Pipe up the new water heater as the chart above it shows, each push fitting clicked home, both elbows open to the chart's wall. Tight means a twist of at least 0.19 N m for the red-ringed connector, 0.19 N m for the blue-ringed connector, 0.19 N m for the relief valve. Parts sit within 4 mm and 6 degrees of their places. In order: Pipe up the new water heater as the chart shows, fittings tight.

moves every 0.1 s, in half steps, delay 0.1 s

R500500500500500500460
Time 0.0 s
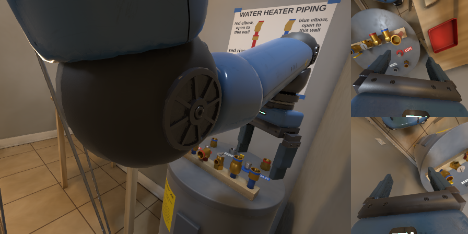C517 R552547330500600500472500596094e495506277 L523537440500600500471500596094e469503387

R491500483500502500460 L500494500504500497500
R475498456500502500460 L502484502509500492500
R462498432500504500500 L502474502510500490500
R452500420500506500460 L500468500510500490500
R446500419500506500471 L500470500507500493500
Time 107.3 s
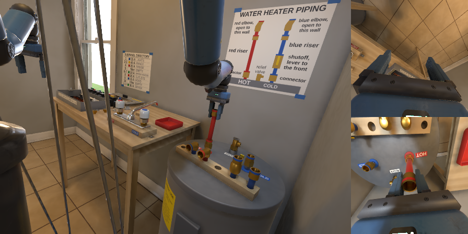C517 R553553437501600502421500561032e518499366 L343529434495599511400495506094e377505362

R500534498
R500518498
R500508498
R500498498
R500496498
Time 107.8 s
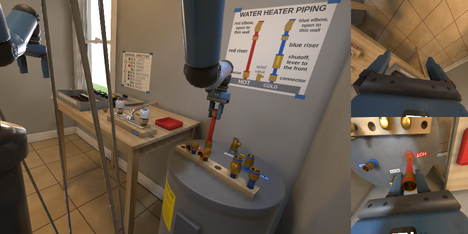C517 R553553437501600501421500561032e518500365 L344529435495599511400494506094e377505363

hold
hold
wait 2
R500498500498500500516
hold
R500500500500500500500
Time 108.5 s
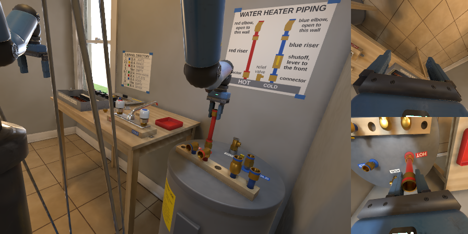C517 R553553437501600501421500561032e518500365 L343529435495599511400494506094e377505363

hold
hold
hold
hold
hold
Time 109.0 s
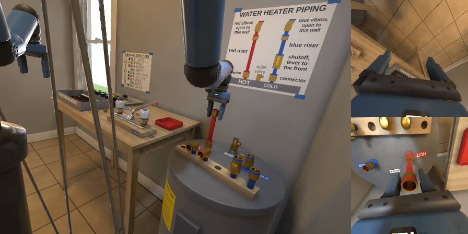C517 R554553437501600501421500561048e518500365 L344529435495599511400494506094e377505363

R500466498
R499434496500500500504
R502428487
R505440471
R511462443
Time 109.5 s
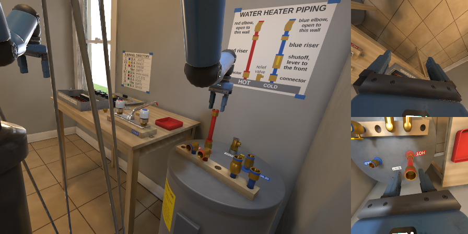C517 R554539434501600502421500561052e518500364 L343529435495599511400494506094e377505363

R517488417
R518510405498502500500
R520524402498504500500
R518534405498508500500
R517540407498510500500
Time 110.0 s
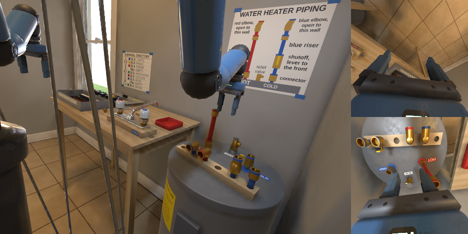C517 R560542407501600501423500564052e514507347 L344529435495599511400494506094e377505363

R517544411498510500500
R518548413498510500500
R516554415498510500500
R515558422498510500500
R513560432500508500500
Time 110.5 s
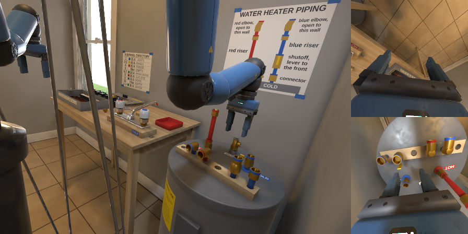C517 R564555386500600500429500571052e506510333 L343529435495599511400494506094e377505363

R510558447
R506544468498502498500
R504526487
R502512498
R500504500500500500500
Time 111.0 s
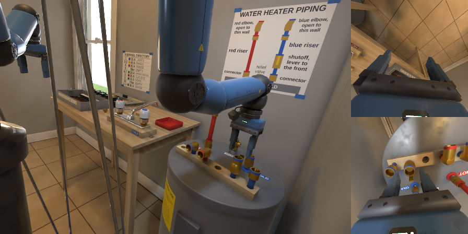C517 R566566378500600499431501572052e503511329 L343529435495599511400494506094e377505363

hold
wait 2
R500520500500502500500
R502542502502502502500
R500552502
R500552500
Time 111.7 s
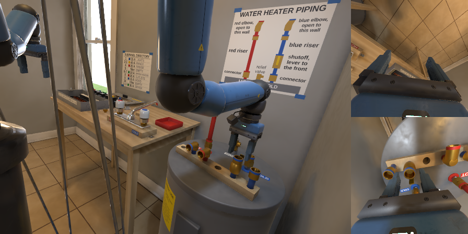C517 R566572379500600500431499573052e503511329 L343529435495599511400494506094e377505363

R500550500
R500544500
R500526500
hold
hold
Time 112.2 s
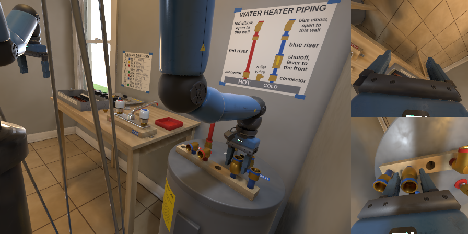C517 R566582379500600500431499573052e504511330 L344529435495599511400494506094e377505363

R500498498500502500475
hold
R500500500
hold
hold
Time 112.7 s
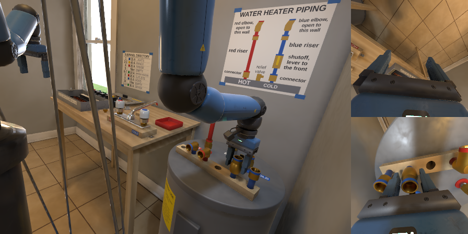C517 R566582379500600500432499573042e504511330 L343529435495599511400494506094e377505363

hold
hold
hold
R500472500
R500448500500502500500
R505448505500522500500
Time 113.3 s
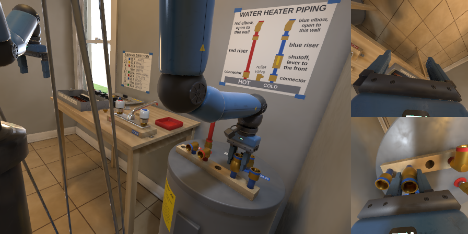C517 R566577379500600500433499574039e503511330 L344529435495599511400494506094e377505363

R510460510500544500500
R518470519500568500500
R525474526500588500500
R530478527500596500500
R530482527500596500500
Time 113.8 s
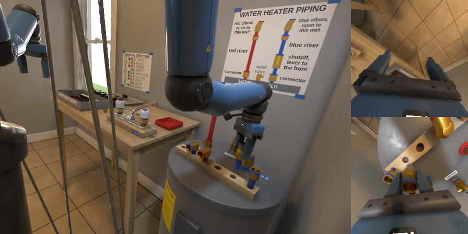C517 R571569384500600500493500600039e509510334 L344529435495599511400494506094e377505363

R527484525502596500500
R527484525502596500500
R525484526500596500500
R525486526500598500500
R528488527500596498500
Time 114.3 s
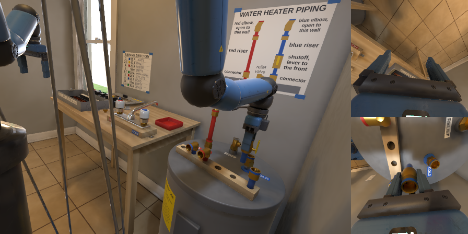C517 R579565391500600500575500566039e517508341 L343529435495599511400494506094e377505363

R528488527500596500500
R528488527502598500500
R530488527502598500500
R530490529500596500500
R530490531500594500500
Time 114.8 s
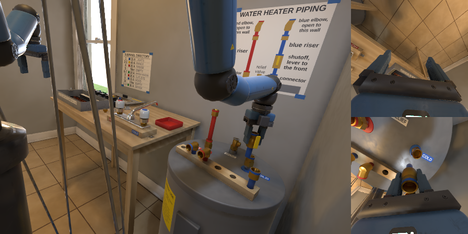C517 R587563399500600500598500481039e525504348 L344529435495599511400494506094e377505363

R530494529500580498500
R527498525500560498500
R520502519502534500500
R512504512
R505504505500502500500
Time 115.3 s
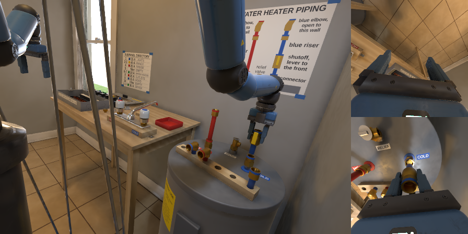C517 R593563405501600500579500439039e532500354 L344529435495599511400494506094e377505363

hold
hold
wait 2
R502502498
R502510498498502502500
R502518500
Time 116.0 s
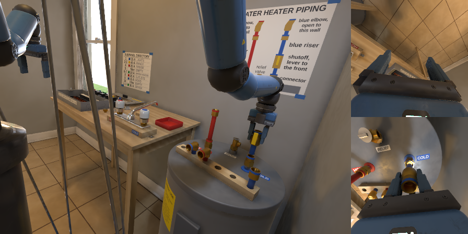C517 R593564406500600499579499438039e532499355 L344529435495599511400494506094e377505363

R500524500
R500526500
R500528498
R500526498
R500526498
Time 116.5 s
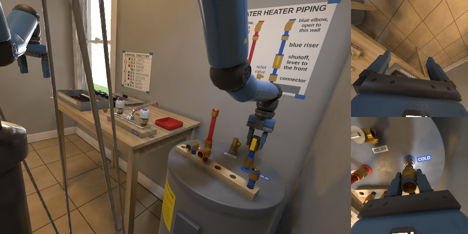C517 R593571406500600499578500438039e534498356 L344529435495599511400494506094e377505363

R498536498
R498546498
R500548498
hold
hold
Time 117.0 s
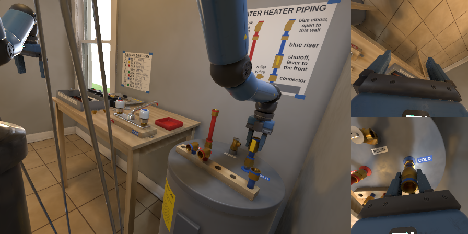C517 R593572406501600500578500438039e535497356 L342529434496599511400495506094e377504362

hold
R499530496
R499516496
R500504498
R498496498
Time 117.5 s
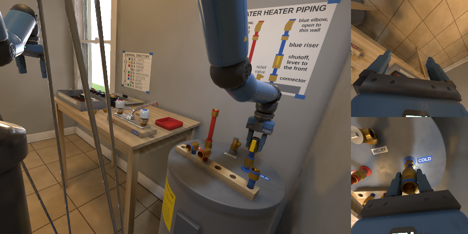C517 R593572406500600500578500438039e533499355 L343529435495599511400495506094e377505363

R498492498
hold
hold
R500496498500500500513
R500498500
